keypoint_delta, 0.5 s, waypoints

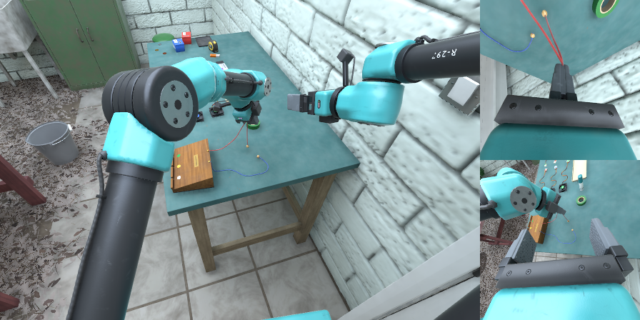R 176 370 549, -49 44 75, 87 20 46, 94. L 46 554 695, 35 90 26, 33 -37 87, 0. Camera 720, 0 74 67, 100 0 0

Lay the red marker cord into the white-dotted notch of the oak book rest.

R500500500 L436421422481503512465503525
